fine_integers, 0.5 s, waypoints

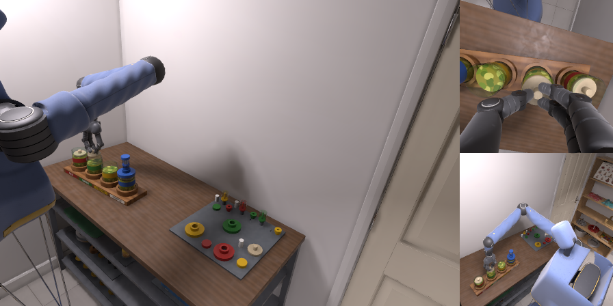R 627 211 196, 0 3 -100, 0 100 3, 6, tips 0 -16 176, 15 13 178, -15 13 178. Base. Camera -346 -1066 951, 82 38 -44, 46 -88 10
62684,21105,19580,-75,-31391,-490,641,0,-1605,17630,1517,1271,17817,-1517,1301,17763,0,0,0

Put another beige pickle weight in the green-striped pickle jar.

62565,21362,17164,-77,-31392,-487,0,0,-753,17313,1517,486,17528,-1517,761,17575,-1,-6,-4
